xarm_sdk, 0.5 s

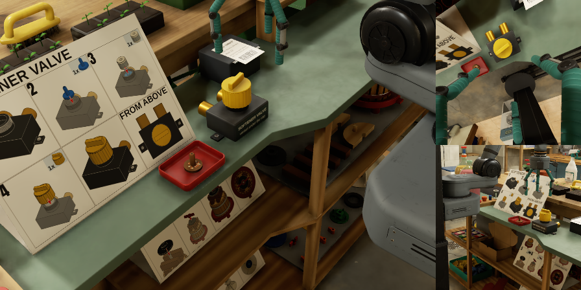R 523 -65 218, 1 0 -100, 30 -95 0, 128. Base. Camera -39 615 712, 55 -54 -64, -74 -67 -6
arm.set_servo_cartesian([522.9, -65.5, 218.2, 179.9, -0.3, 17.3])
arm.set_gripper_position(850)
base.move(0.0, 0.0, 0.0)

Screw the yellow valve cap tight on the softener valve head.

arm.set_servo_cartesian([496.7, -61.5, 227.3, 180.2, 0.4, 17.3])
base.move(0.0, -0.1, 0.0)
